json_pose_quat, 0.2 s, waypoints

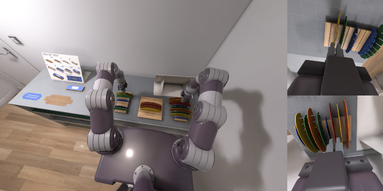R 501 -282 114, -1 0 -100, 100 0 -1, 10. L 527 281 112, 0 1 -100, -100 1 0, 8. Base. Camera 14 10 872, 54 8 -84, 15 -99 0
{"right": {"position": [0.501, -0.282, 0.114], "rotation": [0.005, -0.707, -0.707, 0.003], "gripper": 0.010}, "left": {"position": [0.527, 0.281, 0.112], "rotation": [0.002, -0.705, 0.709, 0.001], "gripper": 0.008}, "base": [0.000, 0.000, 0.000]}

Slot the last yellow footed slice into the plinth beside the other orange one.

{"left": {"position": [0.527, 0.281, 0.102], "gripper": 0.009}}
